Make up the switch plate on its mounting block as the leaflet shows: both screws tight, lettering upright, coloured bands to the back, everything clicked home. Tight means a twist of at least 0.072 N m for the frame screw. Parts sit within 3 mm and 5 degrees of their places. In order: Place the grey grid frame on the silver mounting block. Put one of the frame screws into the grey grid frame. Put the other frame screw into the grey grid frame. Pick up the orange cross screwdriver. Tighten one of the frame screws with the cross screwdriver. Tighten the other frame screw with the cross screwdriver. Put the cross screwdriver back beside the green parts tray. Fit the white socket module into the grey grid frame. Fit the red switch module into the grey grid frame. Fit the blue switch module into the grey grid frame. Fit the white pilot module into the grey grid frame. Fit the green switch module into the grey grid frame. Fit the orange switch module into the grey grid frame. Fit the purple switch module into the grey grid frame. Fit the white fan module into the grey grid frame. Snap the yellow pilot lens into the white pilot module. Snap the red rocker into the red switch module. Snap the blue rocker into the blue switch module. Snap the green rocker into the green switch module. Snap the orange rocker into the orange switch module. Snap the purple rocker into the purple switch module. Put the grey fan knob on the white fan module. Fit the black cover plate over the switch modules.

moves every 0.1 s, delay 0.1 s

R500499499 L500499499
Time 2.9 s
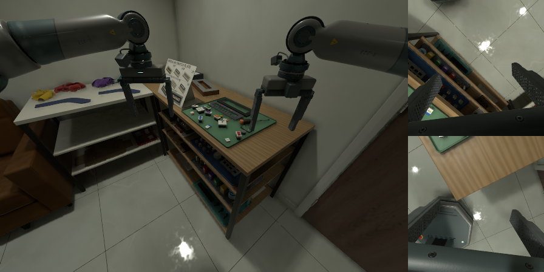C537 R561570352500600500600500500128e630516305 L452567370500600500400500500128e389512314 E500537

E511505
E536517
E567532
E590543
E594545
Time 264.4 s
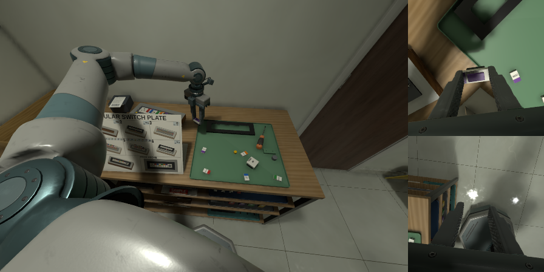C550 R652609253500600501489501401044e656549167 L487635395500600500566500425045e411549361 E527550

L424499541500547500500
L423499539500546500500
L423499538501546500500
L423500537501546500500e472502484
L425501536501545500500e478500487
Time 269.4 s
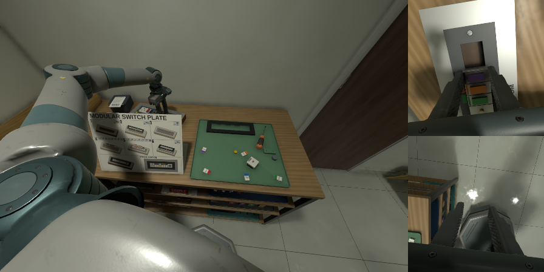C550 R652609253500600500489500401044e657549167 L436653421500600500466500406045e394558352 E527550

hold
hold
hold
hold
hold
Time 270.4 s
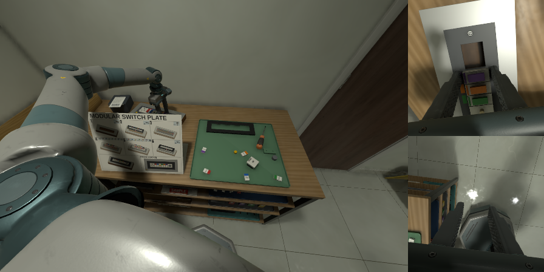C550 R652609253500600500489500401044e657549168 L436653421500600500466500406055e394558352 E527550

L500479499
L513472492500496500500
L533472482500492500500
L555479471500487500500
L570488464500484500503
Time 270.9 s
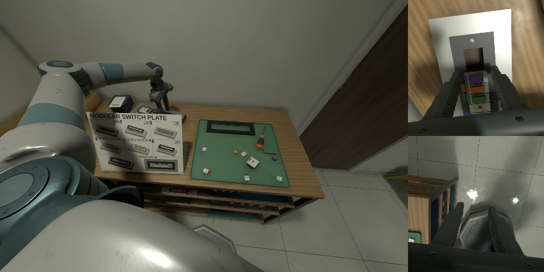C550 R652609253500600500489500401044e657549168 L441646419500600500471500404055e393555352 E527550

L577494460499482500500e525496514
L580497459499481500500e532496517
L580498458499481499500e538498519
L580499457500481499500e541500519
L580499457500481499500e545500519
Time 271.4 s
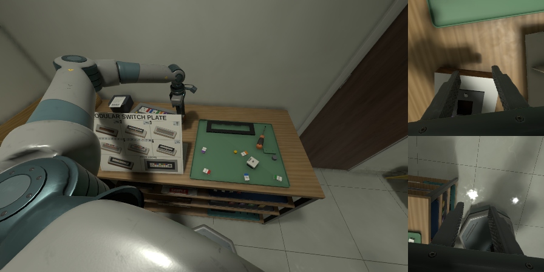C550 R652609253500600500489500401044e656549168 L471644404499600500494500400058e402554357 E527550

L579500455500480499500
L578499454500480500500
L577499452500480500500
L575499449500481500500
L573499447499481499500e561504512
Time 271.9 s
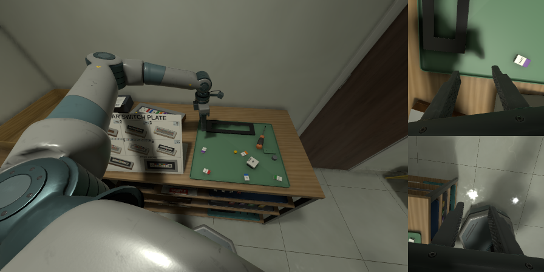C550 R652609253500600500489500401044e656549167 L502644387499600500520501402058e420554364 E527550

L572499445499481499500e565502510
Re501499502 L572499445500481499500e567503507
L571500444500481499500e569506504
L571499444500481500500e571506500
L570500444500481499500e574507496
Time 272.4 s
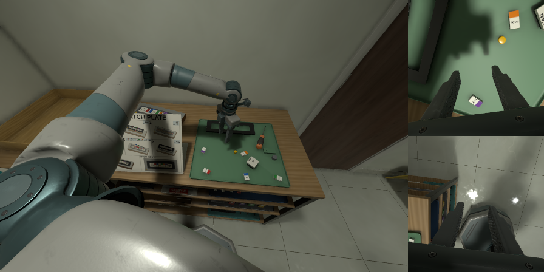C550 R652609253500600501489501401044e656549168 L530644367500600500544500410058e445555368 E527550

L571500444500480499500
L569505445500481499500
L566513447500481500500
L552521457500484500500
L534528470500488499500
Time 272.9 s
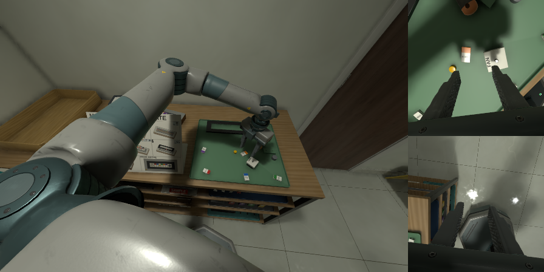C550 R651609253500600500489500401044e656549168 L559647344499600500567501426058e479560364 E527550

L517524485
L506516493
L501507498500499499500
hold
hold
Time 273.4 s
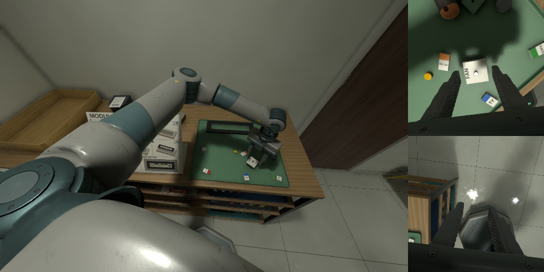C550 R651609253500600501489500401044e656549168 L564654340500600500571500430058e484565362 E527550

hold
hold
hold
hold
L497499500
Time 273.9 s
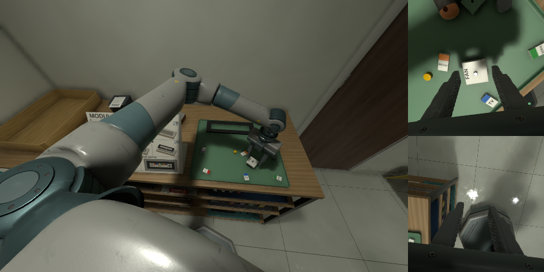C550 R651609253500600501489500401044e656549168 L564654340500600500571500430058e484565362 E527550

hold
hold
hold
L499500500
L499504500500499500500
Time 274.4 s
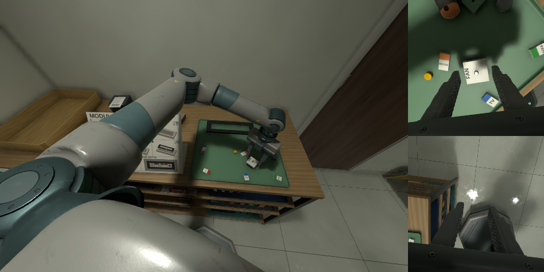C550 R651609253500600501489500401044e656549168 L563654341500600500571500430058e483565362 E527550

L499510500500498500500
L499514499
L498516499
L498513499
L498509500
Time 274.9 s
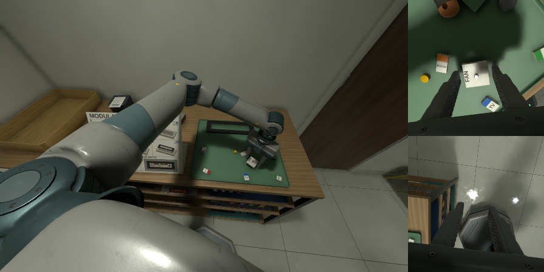C550 R651609253500600501489500401044e656549168 L563658341500600500573500431058e484568361 E527550

hold
hold
hold
L499499500500500500460
L499499499500500500460
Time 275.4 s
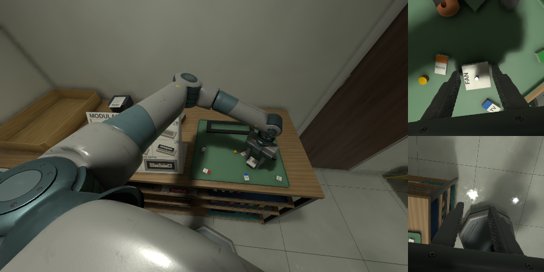C550 R651609253500600501489500401044e656549168 L563660341500600500573500431056e484569361 E527550

L499499499500500500460
L499499499500500500490
L499499500500500500490
L499499500500500500490
hold
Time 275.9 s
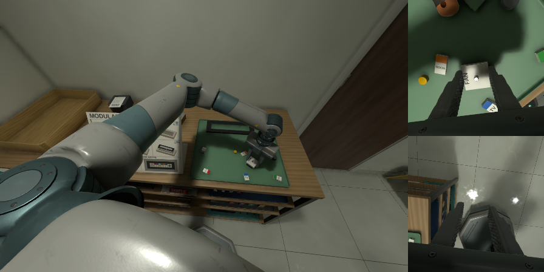C550 R651609253500600501489500401044e656549168 L563660341500600500573500431045e484569361 E527550

hold
hold
hold
L499488499
L498475500
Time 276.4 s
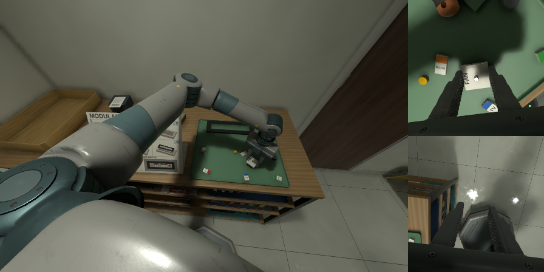C550 R651609253500600501489500401044e656549168 L563660341500600500573500431045e484569361 E527550

L494454503500504499500e495471506
L487440507500509500500e487461509
L471438517500514500500e470459513
L454447528500517500500e453463515
L439464538500519500500
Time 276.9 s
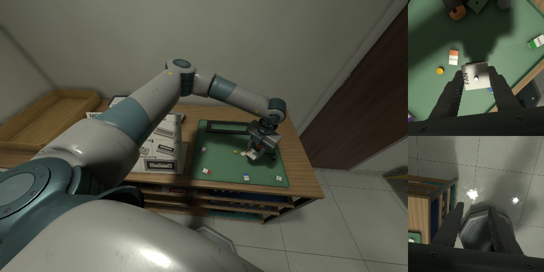C550 R651609253499600501489500401044e656549168 L559643344500600501566500425045e480559364 E527550

L430480544499520500500
L425491547499520501500
L424496548500520501500
L424498548500519501500
L424499548500519500500e427496496
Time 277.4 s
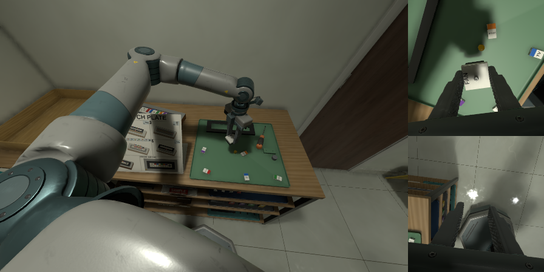C550 R651609253500600501489501401044e656549167 L533635361500600500544500410045e452552368 E527550

L424499548500519500500
L424500548500520500500
L424500548501520500500
L424500549501520500500
L424499549501520501500e444499483
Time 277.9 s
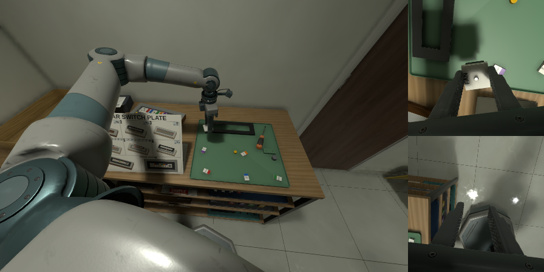C550 R652609253500600501489501401044e656549167 L501636382501600500516500401045e419551364 E527550

L424499548500520501500e450499482
L424499548500520501500e456498483
L424499548500519500500e460499482
L424499549501519500500e465500483
L424499548501519500500e470501485
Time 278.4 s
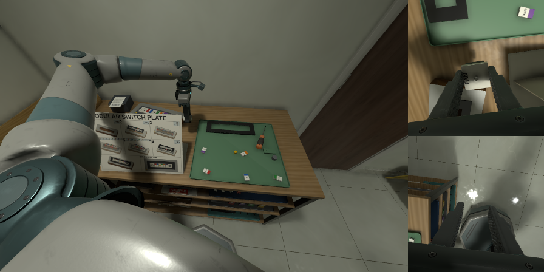C550 R652609253500600501489501401044e656549167 L475636399500600499493499400045e404551358 E527550

L425501547501520500500e476502487
L429503544501519501500
L443507536501515501500
L459511525501511501500
L476513514
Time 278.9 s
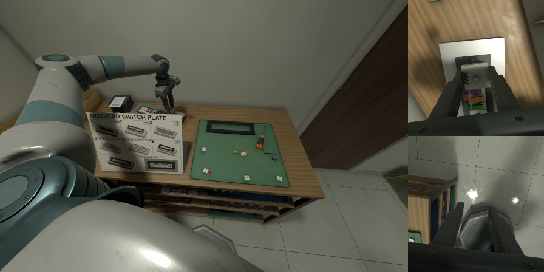C550 R652609253500600501489501401044e657549167 L449637416500600500470500405045e394551353 E527550

L488514506
L495514502
L499513500
hold
L500505499
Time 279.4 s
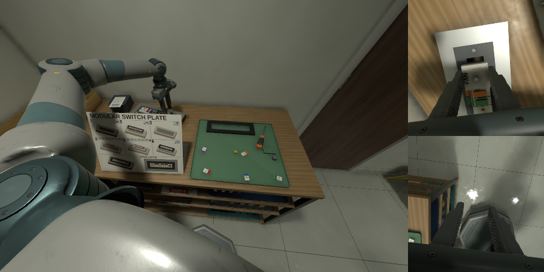C550 R652609253500600501489500401044e657549167 L444643418500600500466500406045e394554353 E527550

hold
hold
hold
hold
hold
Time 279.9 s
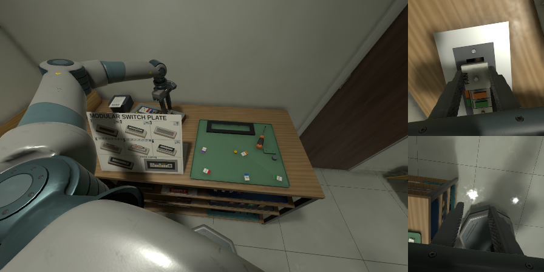C550 R652609253500600501489500401044e657549167 L444644418500600500466500406045e394554353 E527550

L500499499
L501499499
hold
hold
hold
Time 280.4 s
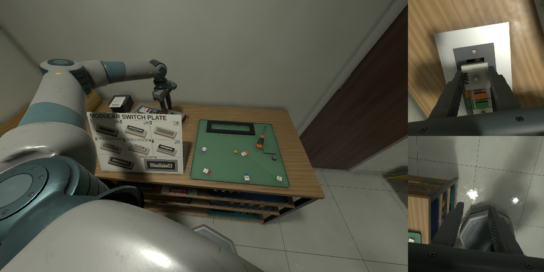C550 R652609253500600500489500401044e657549167 L445644418500600500466500406045e394555353 E527550

hold
L499506498
L499512498499500499500
L499513498
L499508499
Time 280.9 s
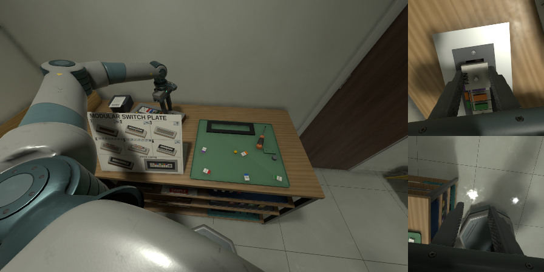C550 R652609253500600501489500401044e657549168 L445646418500600500466500406045e394555353 E527550

L499503499500500500500
hold
hold
L500500499
L500501499501500500500
L500504499
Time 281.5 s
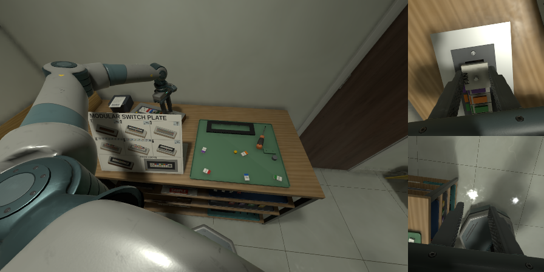C550 R652609253500600501489500401044e657549168 L445648418500600500466500406045e395556353 E527550

L499505499
L499507499
L499508499
L500510499
L500511499
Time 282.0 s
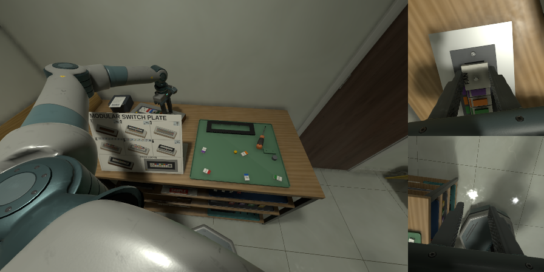C550 R652609253500600501489500401044e657549168 L445650418500600500466500406045e395557353 E527550

L500513499
L499515499
L499516499
L499518499
L499519499
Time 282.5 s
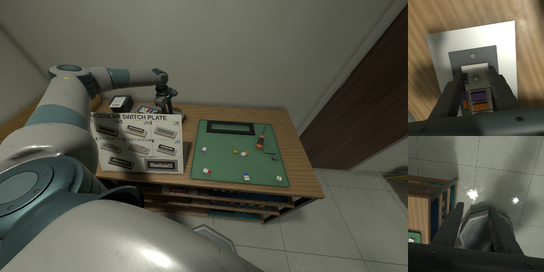C550 R652609253500600501489501401044e656549168 L445654419500600501466501406045e396559354 E527550

L499517499
L499508498
L499499498
L499497498
hold
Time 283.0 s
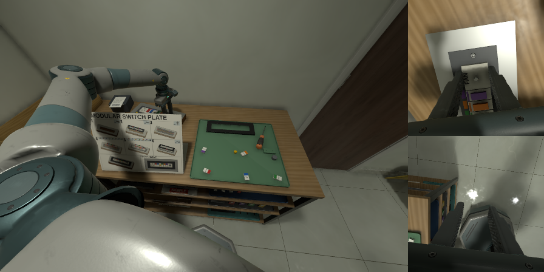C550 R652609253500600500489500401044e657549169 L445654419500600501466501406045e396559354 E527550

hold
hold
hold
hold
L500497499499500500510
hold
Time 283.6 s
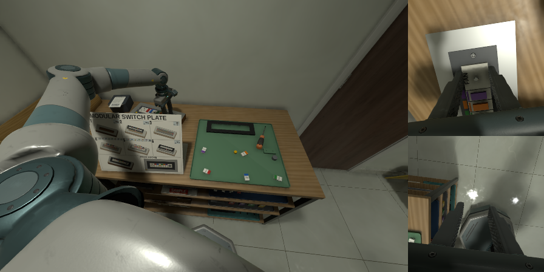C550 R652609253500600500489500401044e657549167 L445653418500600501466501406045e395559353 E527550

hold
hold
L499498499
L499489499e501492501
L502479497e499490500
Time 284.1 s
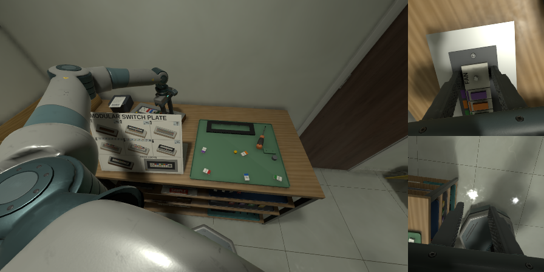C550 R652609253500600501489500401044e657549167 L445653418500600500466500406055e396559353 E527550

L519474489e501487501
L539476478e509490506
L558483469e517492510
L570490463500500501475
L575495459
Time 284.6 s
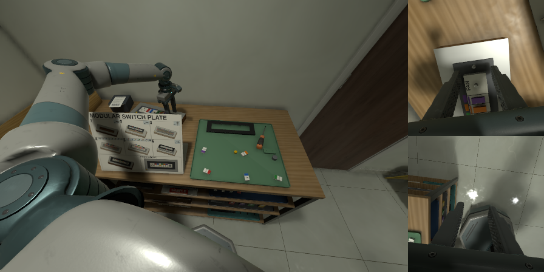C550 R652609253500600501489500401044e657549168 L454645414500600500466500406055e397554354 E527550

L577498458500500500500
L577499457
L576499456e547501519
L576499455e550501518
L575499455e553499517
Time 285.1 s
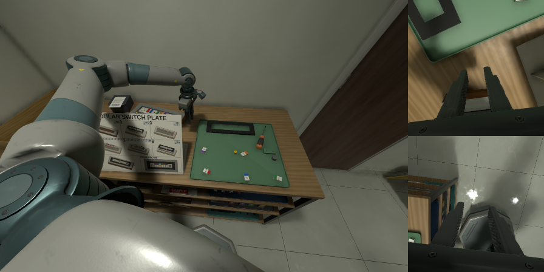C550 R652609253500600500489500401044e657549168 L486644396499600501466500406030e414554362 E527550

L575499453
L574499452
L573499450
L571500449
L571501449
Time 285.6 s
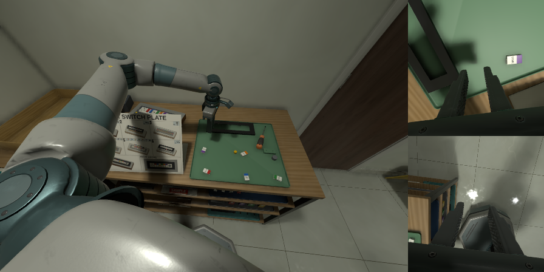C550 R652609253500600500489500401044e656549168 L512644380499600501466500406030e431555367 E527550

L570505450e571508502
L565516453e569514498
L556528459e562521495
L538536470e545525494
L521536482
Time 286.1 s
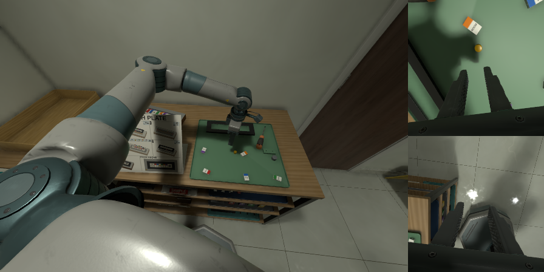C550 R652610253500600500489500401044e656549168 L539649362499600500466500406030e457559368 E527550

L508524492
L502513497
hold
hold
hold
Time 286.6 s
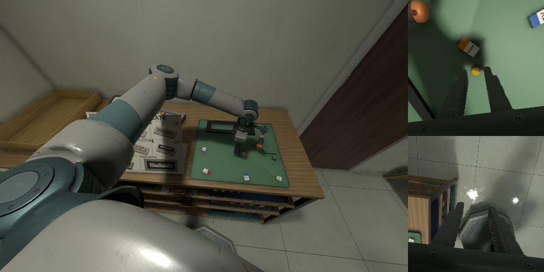C550 R651609253500600501489501401044e656549168 L545658358500600500466500406030e464565366 E527550

hold
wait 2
L498499500
L497499500
hold
hold
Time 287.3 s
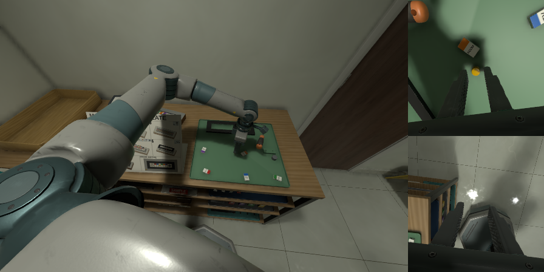C550 R651609253500600501489500401044e656549168 L545658358500600500466500406030e464565366 E527550

hold
hold
L499505500
L499510500
L499515500
L499516500
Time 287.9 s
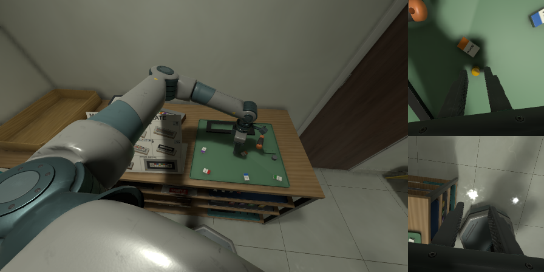C550 R651609253500600501489501401044e656549168 L544660358500600500466500406030e464566366 E527550

L499513500
L499509499
L499505499
hold
hold
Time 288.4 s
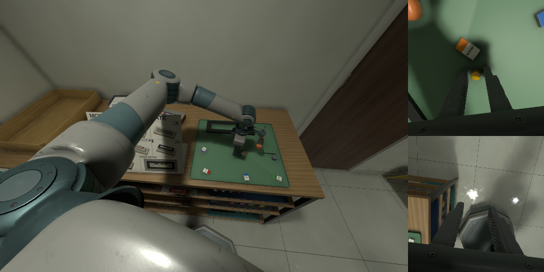C550 R651609253500600501489500401044e656549168 L544664358500600500466500406030e464569366 E527550

hold
L499499500500500500470
hold
hold
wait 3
L499488499
